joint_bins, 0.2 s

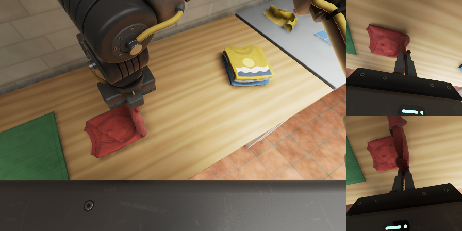R joints 118 -14 -95 111 -71 7 8, 367 109 207, 21 12 -97, 50 -87 0, 6. L joints 118 25 -114 106 -70 27 20, 492 179 208, -9 -5 -99, 50 -87 0, 6. Torso joints 699. Base. Head 0 60. Camera 117 0 578, 50 0 -87, 0 -100 0

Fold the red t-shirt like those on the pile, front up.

128 130 128 131 128 127 131 14 127 125 129 125 128 129 127 14 128 128 128 131 128 128
